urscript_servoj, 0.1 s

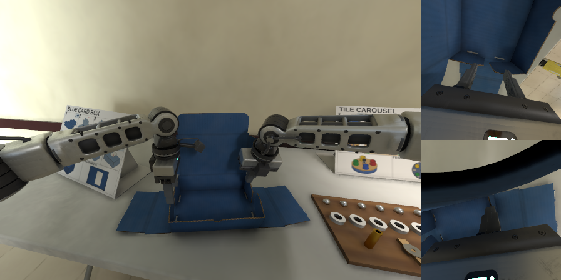R joints 107 35 -110 95 -90 64 -122, 537 -133 83, 32 11 -94, 5 -99 -10, 0. L joints 91 29 -84 90 92 -97 -26, 471 108 92, -1 0 -100, -100 -5 1, 58. Torso joints 243. Base. Camera 131 -1 409, 91 -1 -42, -1 -100 0
servoj([1.8713, 0.6185, -1.9129, 1.6525, -1.5665, 1.1189, -2.1319]) # right
rq_move(255) # right
servoj([1.5911, 0.5069, -1.4576, 1.5787, 1.5992, -1.6993, -0.4471]) # left
rq_move(120) # left
set_torso([0.243])
set_base([0.000, 0.000, 0.0000])

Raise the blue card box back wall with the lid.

servoj([1.8658, 0.6147, -1.9148, 1.6442, -1.5658, 1.1168, -2.1371]) # right
servoj([1.5678, 0.4768, -1.4730, 1.5125, 1.5631, -1.6682, -0.4872]) # left
rq_move(134) # left
set_base([0.000, 0.000, 0.0002])
